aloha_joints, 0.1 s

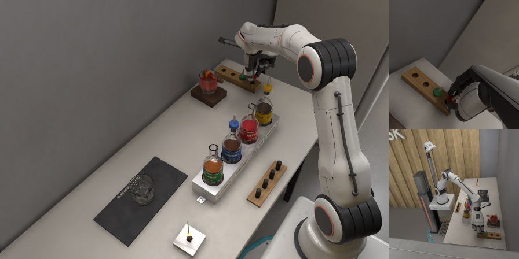R joints 36 34 84 -54 50 61, 586 -494 73, 0 0 -100, 9 -100 0, 18, tips 21 45 176, 34 84 178, 8 86 177, -14 57 90, -30 56 81. Torso joints 409. Base. Camera 118 483 916, 42 -52 -74, -79 -61 -3
[0.634, 0.585, 1.471, -0.949, 0.880, 1.065, 0.13, 0.021, 0.045, 0.176, 0.034, 0.084, 0.178, 0.008, 0.086, 0.177, -0.014, 0.057, 0.090, -0.030, 0.056, 0.081, 0.409, 0.000, 0.000, 0.000]

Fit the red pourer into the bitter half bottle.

[0.611, 0.506, 1.490, -0.934, 0.954, 1.007, 0.03, 0.023, 0.067, 0.169, 0.031, 0.071, 0.173, 0.008, 0.075, 0.172, -0.014, 0.057, 0.087, -0.029, 0.057, 0.078, 0.409, 0.000, 0.000, 0.000]
